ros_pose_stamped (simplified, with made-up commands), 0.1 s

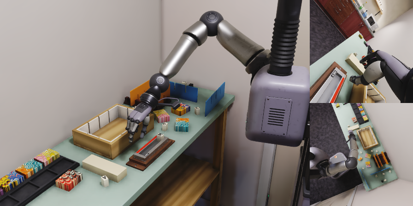R 472 67 98, 13 19 -97, 31 92 22, 31, tips 12 9 104, 13 69 105, 5 36 62, -9 34 56. Base. Camera 86 1042 734, 28 -85 -44, -95 -31 -1
pose: {position: {x: 0.4719, y: 0.0670, z: 0.0980}, orientation: {x: 0.162, y: 0.980, z: 0.106, w: 0.050}}
gripper: {position: 0.0308}
thumb: {thumb_x: 0.0125, thumb_y: 0.0091, thumb_z: 0.1042}
index: {index_x: 0.0130, index_y: 0.0689, index_z: 0.1054}
middle: {middle_x: 0.0050, middle_y: 0.0361, middle_z: 0.0620}
ring: {ring_x: -0.0087, ring_y: 0.0338, ring_z: 0.0557}
base: {forward: 0.0000, left: 0.0000, turn_left: 0.000}

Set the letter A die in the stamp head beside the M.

pose: {position: {x: 0.4820, y: 0.0937, z: 0.0986}, orientation: {x: 0.338, y: 0.931, z: 0.133, w: 0.043}}
gripper: {position: 0.0307}
thumb: {thumb_x: 0.0125, thumb_y: 0.0092, thumb_z: 0.1042}
index: {index_x: 0.0129, index_y: 0.0691, index_z: 0.1054}
middle: {middle_x: 0.0050, middle_y: 0.0361, middle_z: 0.0621}
ring: {ring_x: -0.0087, ring_y: 0.0338, ring_z: 0.0558}
